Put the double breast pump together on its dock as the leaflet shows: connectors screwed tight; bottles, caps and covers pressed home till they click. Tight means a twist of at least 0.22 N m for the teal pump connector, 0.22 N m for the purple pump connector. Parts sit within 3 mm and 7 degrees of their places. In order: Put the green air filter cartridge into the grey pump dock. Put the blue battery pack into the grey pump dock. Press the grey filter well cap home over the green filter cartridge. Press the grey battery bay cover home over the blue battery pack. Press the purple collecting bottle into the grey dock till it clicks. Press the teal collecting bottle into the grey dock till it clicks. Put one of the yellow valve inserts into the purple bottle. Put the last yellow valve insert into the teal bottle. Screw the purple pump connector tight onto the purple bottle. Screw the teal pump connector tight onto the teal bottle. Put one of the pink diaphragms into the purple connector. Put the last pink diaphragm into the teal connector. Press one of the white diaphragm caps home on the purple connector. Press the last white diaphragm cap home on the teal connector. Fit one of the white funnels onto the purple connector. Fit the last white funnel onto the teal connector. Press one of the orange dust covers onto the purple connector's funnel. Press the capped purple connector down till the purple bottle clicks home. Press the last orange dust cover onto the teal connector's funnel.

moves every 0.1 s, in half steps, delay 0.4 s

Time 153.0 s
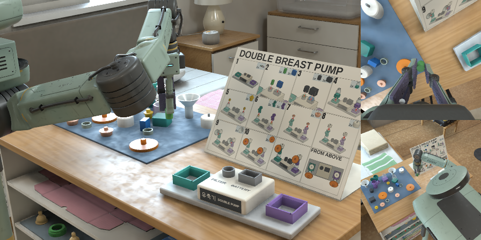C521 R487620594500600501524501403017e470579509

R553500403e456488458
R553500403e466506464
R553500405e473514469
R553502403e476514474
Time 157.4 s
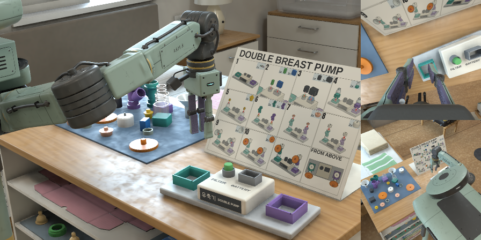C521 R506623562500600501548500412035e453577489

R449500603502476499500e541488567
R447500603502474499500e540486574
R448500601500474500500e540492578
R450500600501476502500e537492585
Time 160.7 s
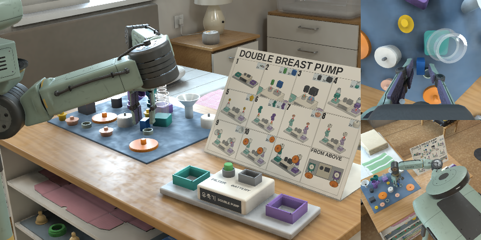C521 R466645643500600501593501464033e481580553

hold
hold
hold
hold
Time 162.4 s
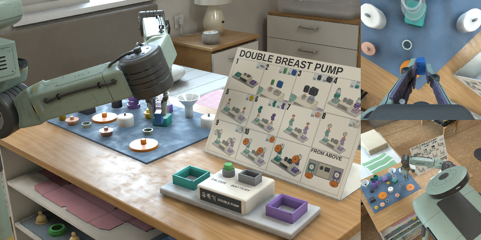C521 R479631619500600501599500489019e478579528

R557486401500470500500e455484433
R557486401500470500500e455484440
R557486401497470499500e463498449
R553488403497472499500e465496457
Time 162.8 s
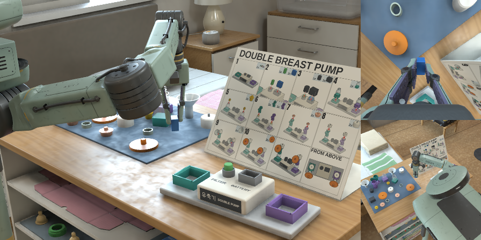C521 R491628598499600500599501511019e472582511

R553486403500472500500e460480462
R555484402500470500500e464488465
R555486402499470498500e475504473
R555486402499470498500e480504479
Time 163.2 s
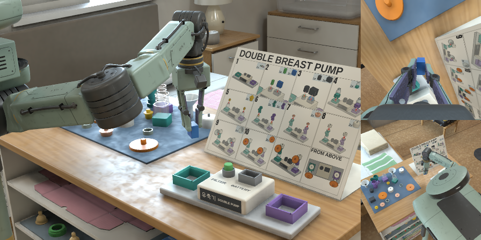C521 R503625577499600500594501533019e463582498

R555486402500470500500e476482483
R554486405500470500500e482478491
R554490407499468498500e490494494
R548500414499468498500e497508495
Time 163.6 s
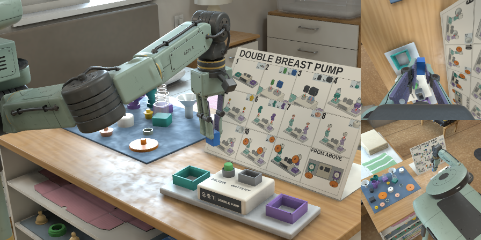C521 R514623556499600500585501552019e456580490

R536514434497478499500
R524524459
R513518482
R504506495
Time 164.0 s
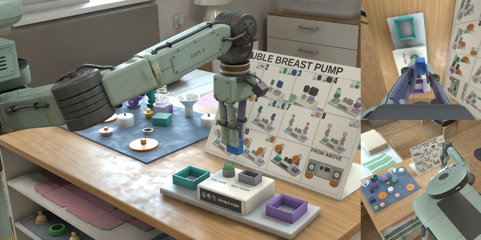C521 R526620536498600501572501570019e452578488

hold
hold
hold
hold
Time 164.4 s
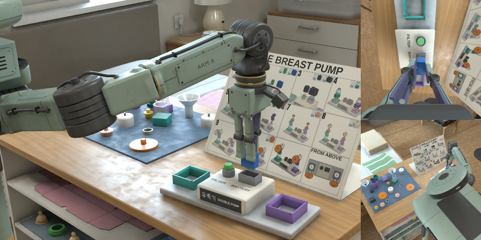C521 R532623525498600500564501576019e453581487

hold
R500514500502498499500
R499528498502496499500
R499532498
R500528500
R500526500
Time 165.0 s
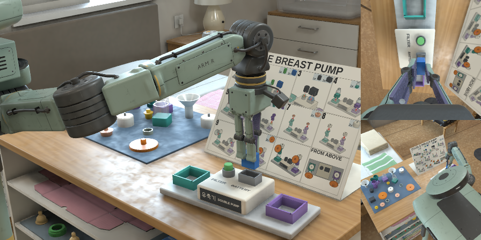C521 R532623525499600499565501576019e453581487

R499526498
R500516500e496502497
R500506500
hold
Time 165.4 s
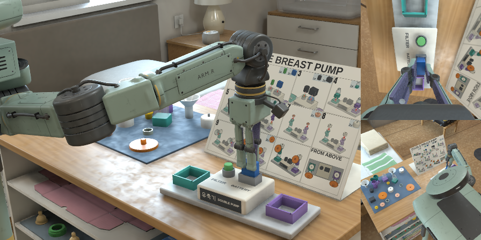C521 R532629525499600500563500578019e452585486

hold
R500504500500500500515
hold
hold
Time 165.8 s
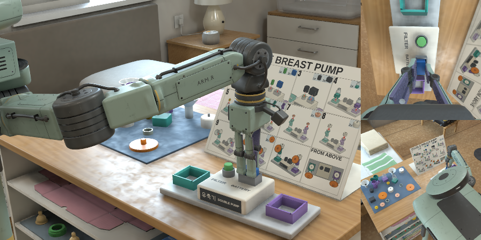C521 R531632525499600500563500577019e452586485

hold
hold
hold
hold
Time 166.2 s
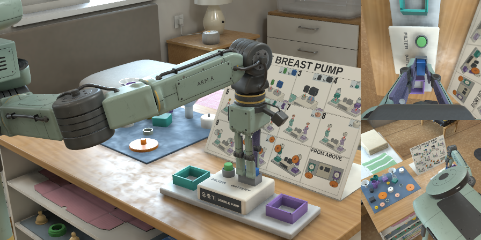C521 R531633525499600500563500577026e452586485

hold
R499470503
R496444509500502500500
R482440534500510500500e501466511
R467456562500520500500e500470509
R457476583500528500500e500474509
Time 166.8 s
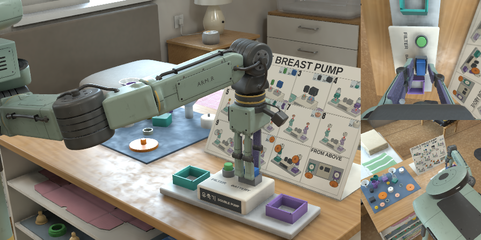C521 R531633525499600500563500577034e452586485

R452492590501534502503e503480510
R449498594501534502500e506484512
R450498595500532500500e512482519
R449500598500530500500e515478524
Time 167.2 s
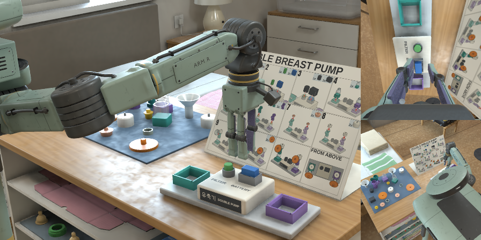C521 R528622532500600500569500573034e452580487

R448502596501532502500e519480528
R448500596501532502500e521480532
R447500599503532501500e525478539
R449500598503532501500
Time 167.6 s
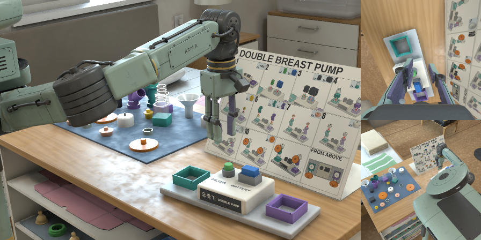C521 R517621552500600500584500554037e453576490

R448500596501532502503e537502546
R447500597500532500500
R447502599500532500500
R450500595502532499500e541506562
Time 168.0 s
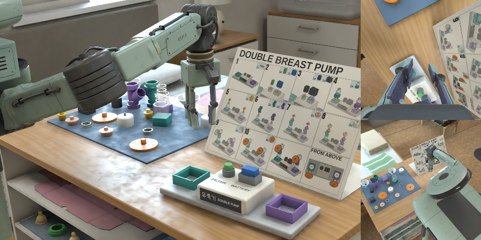C521 R506621573500600500594500533037e458571497

R450500595503530501500
R447500599501532502500
R448500596500532500500e535506581
R450500595502532499503
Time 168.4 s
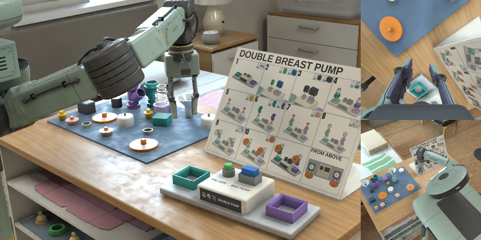C521 R495621594500600500600500509040e465569509

R450500595503532501500
R447500597500532500500e522506595
R448500596500530500500e517508595
R447500599500532500500
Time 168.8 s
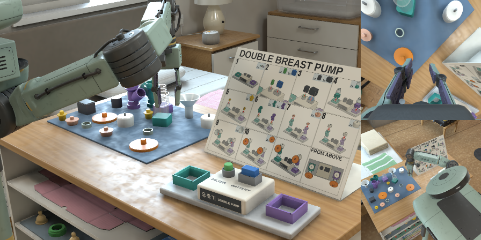C521 R484621614500600500599500486040e474570525

R448498596502532499500
R447500595502532499500e498512598
R450500595502532499503e495518599
R451502597500532500500e483504599
